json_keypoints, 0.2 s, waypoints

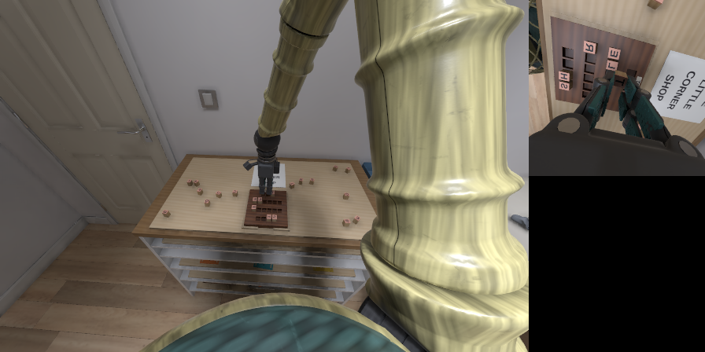R 606 -233 101, 0 1 -100, 88 -48 -1, 19. Head -22 41. Camera 127 -32 620, 70 -28 -66, -37 -93 0
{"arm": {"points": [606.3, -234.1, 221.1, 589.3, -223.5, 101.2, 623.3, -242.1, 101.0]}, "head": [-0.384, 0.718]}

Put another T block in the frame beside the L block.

{"arm": {"points": [588.4, -236.6, 207.8, 578.9, -232.0, 87.9, 596.9, -240.7, 87.8]}, "head": [-0.381, 0.718]}
